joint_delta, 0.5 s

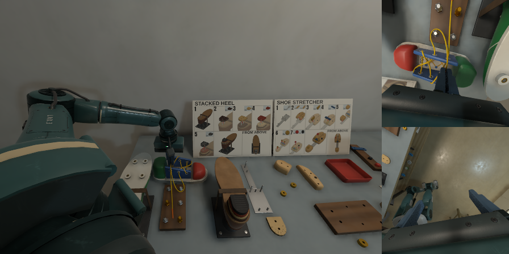R joints 28 128 -11 121 130 -91 18, 268 -399 400, 0 0 -100, 0 -100 0, 110. L joints 99 83 -119 109 84 -70 -112, 364 428 102, -1 0 -100, -66 75 1, 3. Torso joints 442. Base. Head 43 34. Camera 94 60 588, 60 56 -56, 68 -73 0

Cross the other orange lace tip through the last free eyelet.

L478481495465503530486497 B500500500
